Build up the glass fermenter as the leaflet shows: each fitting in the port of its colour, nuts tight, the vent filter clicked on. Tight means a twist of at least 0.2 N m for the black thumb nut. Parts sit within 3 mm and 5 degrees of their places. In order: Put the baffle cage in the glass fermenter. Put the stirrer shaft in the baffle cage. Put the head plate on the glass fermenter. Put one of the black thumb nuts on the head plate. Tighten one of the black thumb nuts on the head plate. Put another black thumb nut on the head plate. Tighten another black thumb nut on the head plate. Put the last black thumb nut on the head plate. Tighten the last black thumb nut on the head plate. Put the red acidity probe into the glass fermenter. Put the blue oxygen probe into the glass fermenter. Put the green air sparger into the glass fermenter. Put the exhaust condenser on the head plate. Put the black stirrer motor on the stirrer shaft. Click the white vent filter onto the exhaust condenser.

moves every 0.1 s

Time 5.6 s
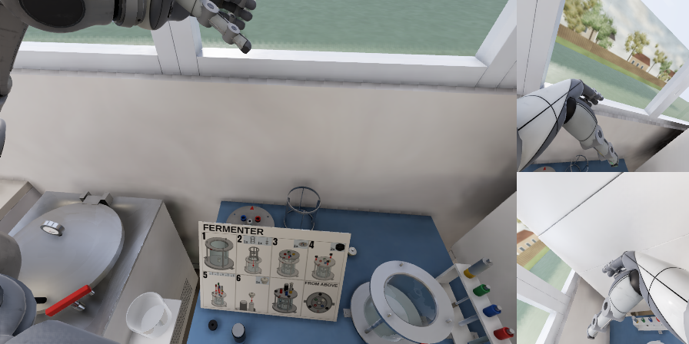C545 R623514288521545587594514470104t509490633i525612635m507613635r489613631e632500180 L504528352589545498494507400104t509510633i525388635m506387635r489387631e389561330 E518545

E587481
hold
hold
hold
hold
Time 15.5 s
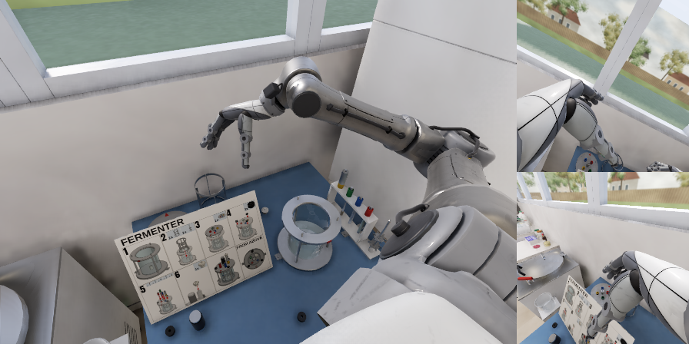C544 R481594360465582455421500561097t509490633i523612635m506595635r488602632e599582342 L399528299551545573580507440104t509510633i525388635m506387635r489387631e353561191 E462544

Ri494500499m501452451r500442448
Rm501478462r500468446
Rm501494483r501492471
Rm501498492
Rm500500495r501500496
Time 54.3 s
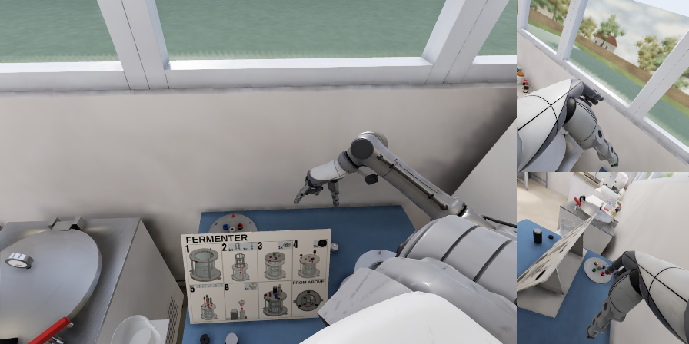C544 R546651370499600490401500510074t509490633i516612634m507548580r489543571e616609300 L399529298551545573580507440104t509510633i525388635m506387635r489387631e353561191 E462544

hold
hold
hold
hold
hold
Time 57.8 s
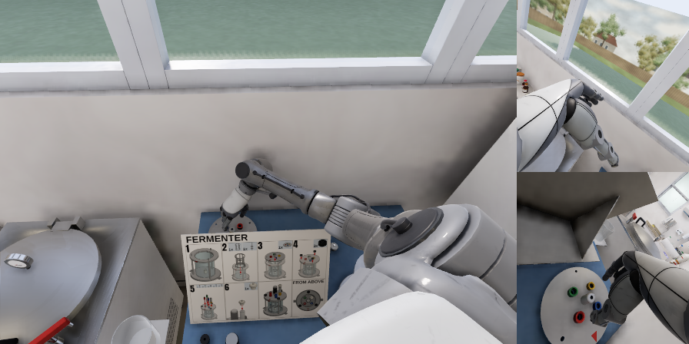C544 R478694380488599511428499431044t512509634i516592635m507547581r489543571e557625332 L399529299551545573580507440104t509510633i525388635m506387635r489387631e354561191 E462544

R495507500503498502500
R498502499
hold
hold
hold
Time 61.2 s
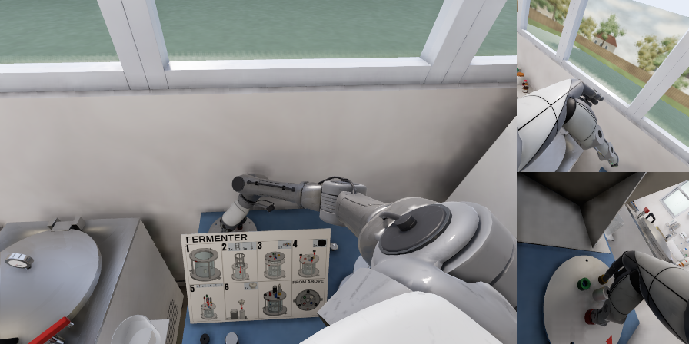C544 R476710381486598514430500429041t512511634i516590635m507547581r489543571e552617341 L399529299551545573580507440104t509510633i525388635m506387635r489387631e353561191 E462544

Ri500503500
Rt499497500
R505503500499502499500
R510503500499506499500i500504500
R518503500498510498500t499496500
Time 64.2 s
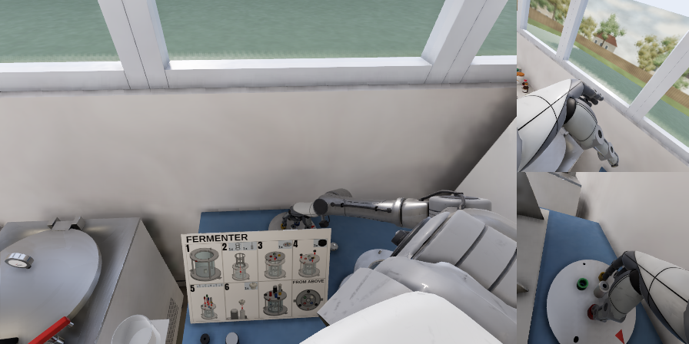C544 R539709383489598486419499558036t513519633i518595635m507547578r489543569e605607321 L399529299551545573580507440104t509510633i525388635m506387635r489387631e354561191 E462544

R525504499497513502500r500500501
R520504499498509501500t498490501
R514504499499505500500
Rt498492500i498493500
hold
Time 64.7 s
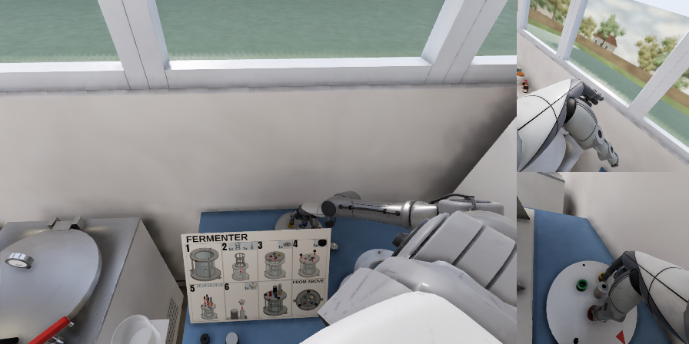C544 R544709384486598485425499566037t513518634i518594635m507547578r489544570e608606318 L399529299551545573580507440104t509510633i525388635m506387635r489387631e354561192 E462544

Rt499493500i499495500
R504502498
R500495499
R495488500
R494486500502495500500i499499500
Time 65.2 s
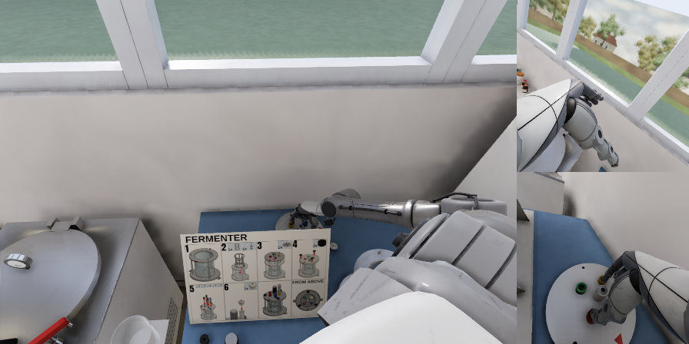C544 R542707384486598485425500566040t512511634i517589635m507547578r489544570e608605318 L399528299551545573580507440104t509510633i525388635m506387635r489387631e353561191 E462544

R495489500504488500500i500502500m500500502r500500502
R497494499506484500500t500498500i500503500
R499497499506483500500t500499500r500500501
R500497498506482501500
R500497498506482501500
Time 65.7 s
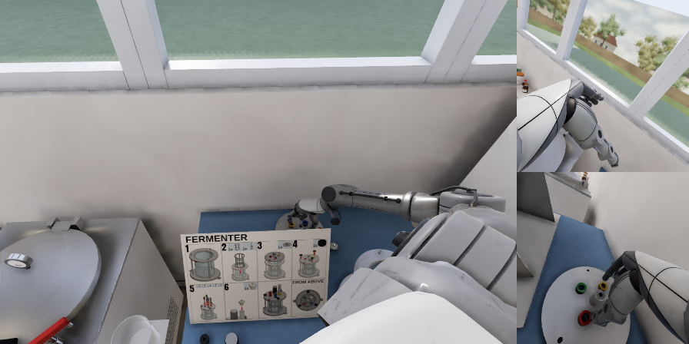C544 R542705384489599492409493542043t512510634i517592635m507547580r489544571e608603320 L399529299551545573580507440104t509510633i525388635m506387635r489387631e353561191 E462544

R500498498507482501500
R500498498507482501500
R500498498506482501500
R500499498506482500500
R501499499506482500500
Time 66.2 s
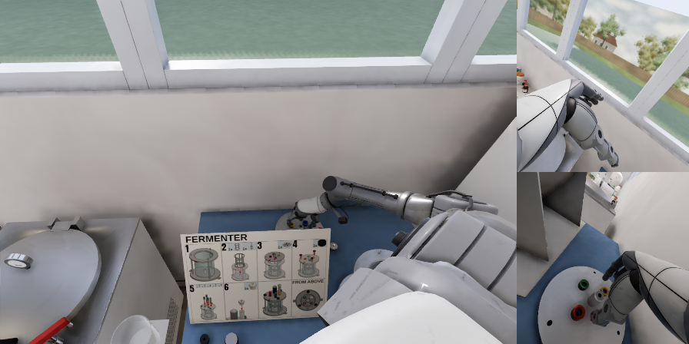C544 R542704384489599501401489510043t512510634i517592635m507547580r489544571e605607320 L399529299551545573580507440104t509510633i525388635m506387635r489387631e353561191 E462544

R501499499506482500500
R500498498506482500500
R501498498507482500500
R501498498507482500500
R501499498506482501500e491500509
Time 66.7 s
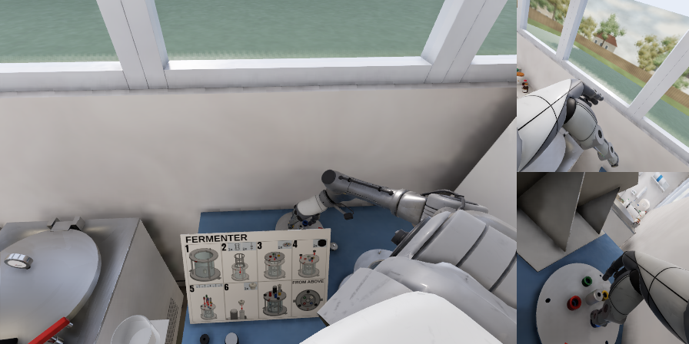C544 R542704384487599509403489476043t512510634i517592635m507547580r489544571e602609322 L399528299551545573580507440104t509510633i525388635m506387635r489387631e353561191 E462544

R501498498506482501500
R501498499506483500500
R501499498506482500500
R501499498506482500500
R501498498506482500500
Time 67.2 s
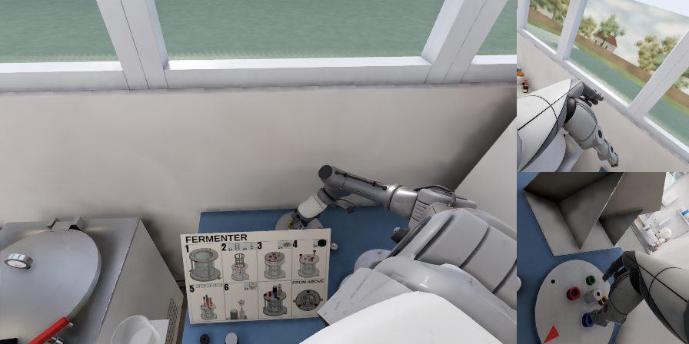C544 R542704384482597515416493446043t512510634i517592635m507547580r489544571e599609325 L399529299551545573580507440104t509510633i525388635m506387635r489387631e353561191 E462544

R501498498506482500500
R500498499506483500500
R501499499506484500500
R501499498505486500500
R501499498504490500500
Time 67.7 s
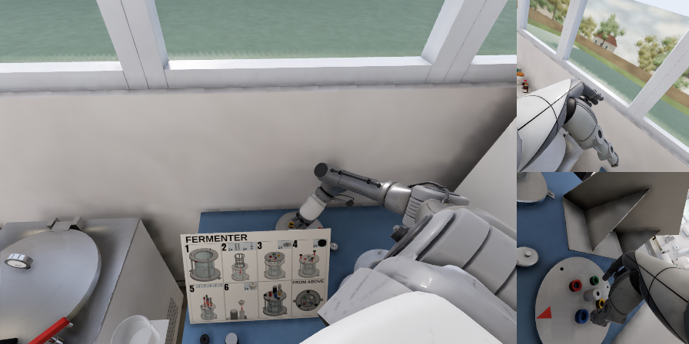C544 R543703383477595519435499424043t512510634i517592635m507547580r489544571e596608327 L399529299551545573580507440104t509510633i525388635m506387635r489387631e353561191 E462544

R500498499502494500500
hold
hold
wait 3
R500499498
hold
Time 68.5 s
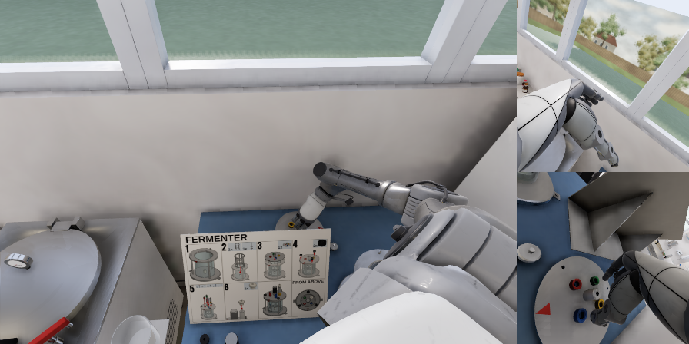C544 R542703384476595519437500422043t512510634i517592635m507547580r489544571e596608328 L399529299551545573580507440104t509510633i525388635m506387635r489387631e353561191 E462544

hold
R500499499
hold
R500500499
R501505498501501500500
R502510498
R502512498500501500500
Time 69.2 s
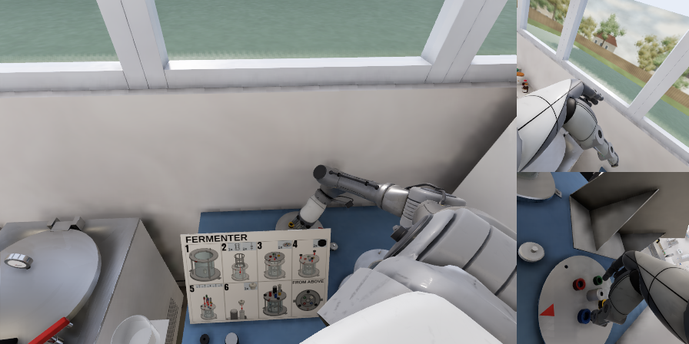C544 R543706383476595520436500423043t512510634i517592635m507547580r489544571e595610327 L399529299551545573580507440104t509510633i525388635m506387635r489387631e353561191 E462544

R501511499
R501510499
R500509498
R500505499
Rt500499500i500502501
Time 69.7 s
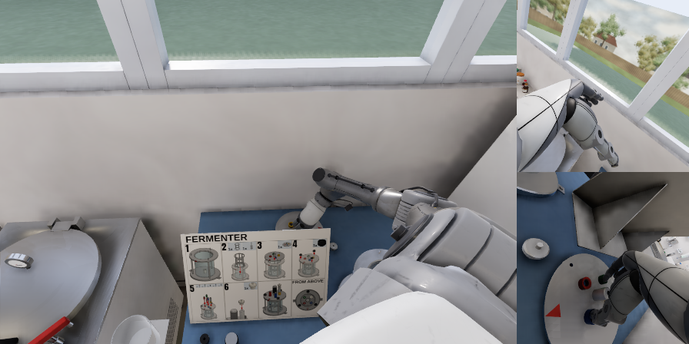C544 R543710384476595520436500423042t512510634i516590635m507547580r489544571e592612328 L399529299551545573580507440104t509510633i525388635m506387635r489387631e353561192 E462544

hold
hold
R500504500500504499500i501504500
R501504500499509498500t500498500
R502504501498514497500i500504500e505499497
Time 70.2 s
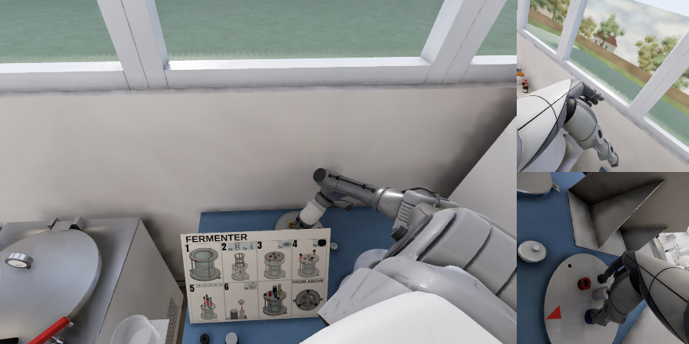C544 R543709384478596520431499427041t512511634i519590635m507547580r489544571e593612328 L399529299551545573580507440104t509510633i525388635m506387635r489387631e353561192 E462544

R504504501497518496500i498504500
R505504501497521496500i498504500
R506504501496521497500t499496500i497504500
R507504501496522498500t499495500i497504500
R507504501496522498500t499494500
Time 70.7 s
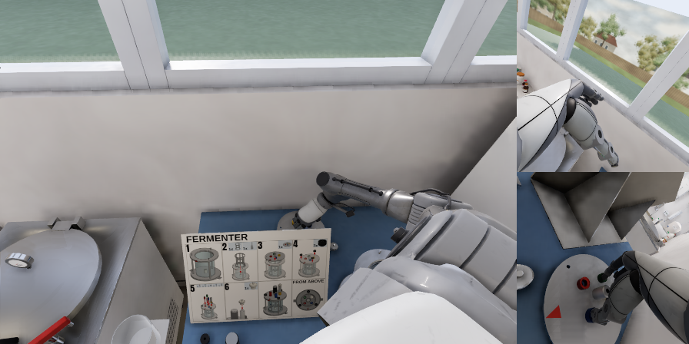C544 R545710385490598519412500453040t512513634i519592636m507547580r489544571e598611325 L399529299551545573580507440104t509510633i525388635m506387635r489387631e354561192 E462544

R507504501496522498500t499493500i496504500
R507504501495522499500
R508504502495522499500t499492500
R508504502495522499500t498491500i495503499e507498495
R507504501495522500500e507497495
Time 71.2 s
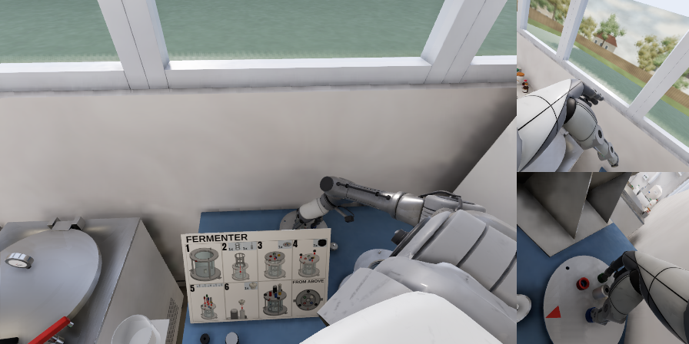C544 R548709386499599513401501484040t512513634i519592636m507547580r489544571e602609322 L399529299551545573580507440104t509510633i525388635m506387635r489387631e354561192 E462544

R507504501495522500500t498490500i494503499
R508504502495522500500i494504499
R508504502495523501500t499490500i494505499
R508504502495523502500i494505499
R508504502496522502500
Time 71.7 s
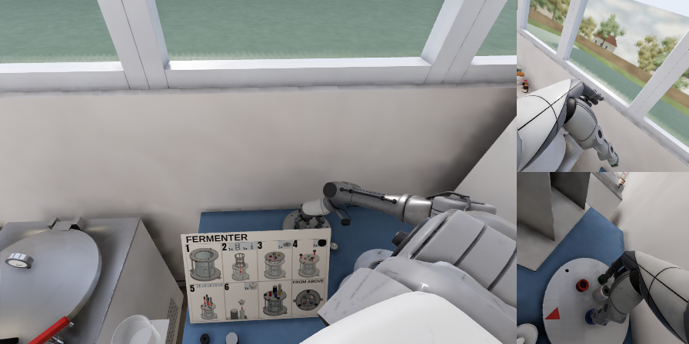C544 R550709387501600504402500518041t512511634i516590636m507547580r489544571e605608320 L399529299551545573580507440104t509510633i525388635m506387635r489387631e354561192 E462544

R508504501496518501500t498490499i494507499
R506504500497514501500
R504504500499509501500i495508499
Ri496509499
Ri497509499
